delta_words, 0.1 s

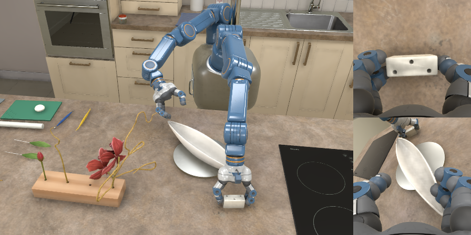R -5 727 1113, 49 37 -79, -78 60 -20, 60, tips 0 -42 116, 15 41 117, -15 40 117. L 196 836 737, 1 90 -44, -100 0 -1, 68, tips 0 45 116, 15 -45 117, -15 -45 117. Camera 871, 0 57 82, 100 -1 0

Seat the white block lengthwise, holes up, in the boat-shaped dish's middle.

R right 0 open 1t500500500i500500500m500500500 L right 0 close 17t500491499i500507500m500506500
